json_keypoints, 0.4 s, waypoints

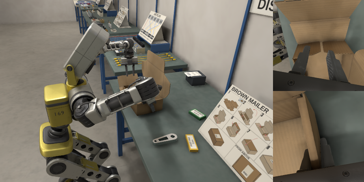R 455 -77 24, 36 1 -93, 2 -100 0, 10. L 423 221 136, 2 -13 -99, 96 -29 6, 34. Base. Camera -36 -1000 724, 34 81 -48, 93 -38 1
{"right": {"points": [411.4, -77.5, 135.4, 454.9, -61.8, 23.6, 455.3, -91.3, 23.6]}, "left": {"points": [420.6, 236.3, 254.4, 449.2, 212.9, 137.1, 397.4, 228.4, 133.9]}, "base": [0.0, 0.0, 0.000]}

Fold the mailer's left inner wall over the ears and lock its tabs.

{"right": {"points": [411.2, -79.5, 128.8, 455.8, -64.6, 17.5, 456.1, -93.4, 17.5]}, "left": {"points": [416.3, 333.4, 252.9, 442.8, 272.4, 149.4, 403.3, 306.1, 133.7]}, "base": [0.5, 0.0, 0.000]}
